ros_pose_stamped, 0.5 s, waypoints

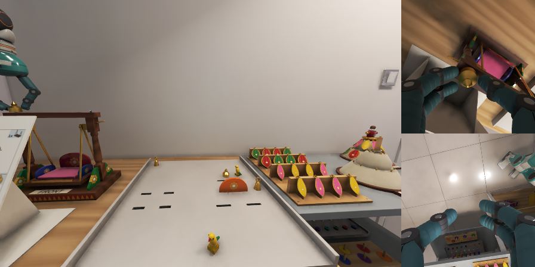R 363 -407 327, 1 1 -100, -65 76 0, 29, tips 0 -24 145, 12 23 146, -12 23 147. L 55 773 289, 0 0 -100, 98 -21 0, 25, tips 0 22 145, 12 -21 147, -12 -21 146. Base. Head 46 11. Camera 173 67 285, 68 70 -20, 72 -70 0
right_pose: {position: {x: 0.3629, y: -0.4071, z: 0.3270}, orientation: {x: -0.345, y: 0.938, z: 0.004, w: 0.007}}
right_gripper: {position: 0.0294}
right_thumb: {thumb_x: 0.0000, thumb_y: -0.0237, thumb_z: 0.1453}
right_index: {index_x: 0.0115, index_y: 0.0227, index_z: 0.1463}
right_middle: {middle_x: -0.0115, middle_y: 0.0229, middle_z: 0.1467}
left_pose: {position: {x: 0.0552, y: 0.7733, z: 0.2892}, orientation: {x: 0.778, y: 0.629, z: 0.000, w: 0.001}}
left_gripper: {position: 0.0254}
left_thumb: {thumb_x: 0.0000, thumb_y: 0.0217, thumb_z: 0.1448}
left_index: {index_x: 0.0115, index_y: -0.0206, index_z: 0.1466}
left_middle: {middle_x: -0.0115, middle_y: -0.0211, middle_z: 0.1460}
base: {forward: 0.0000, left: 0.0000, turn_left: 0.000}
head: {pan: 0.798, tilt: 0.200}

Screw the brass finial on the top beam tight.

right_pose: {position: {x: 0.3625, y: -0.4069, z: 0.3274}, orientation: {x: -0.345, y: 0.938, z: 0.004, w: 0.008}}
right_gripper: {position: 0.0298}
right_thumb: {thumb_x: 0.0000, thumb_y: -0.0239, thumb_z: 0.1456}
right_index: {index_x: 0.0115, index_y: 0.0230, index_z: 0.1464}
right_middle: {middle_x: -0.0115, middle_y: 0.0233, middle_z: 0.1468}
left_pose: {position: {x: 0.0542, y: 0.7756, z: 0.2899}, orientation: {x: 0.284, y: 0.959, z: -0.003, w: 0.000}}
left_gripper: {position: 0.0297}
left_thumb: {thumb_x: 0.0000, thumb_y: 0.0237, thumb_z: 0.1448}
left_index: {index_x: 0.0115, index_y: -0.0231, index_z: 0.1466}
left_middle: {middle_x: -0.0115, middle_y: -0.0231, middle_z: 0.1470}
base: {forward: 0.0001, left: 0.0000, turn_left: 0.000}
head: {pan: 0.796, tilt: 0.200}
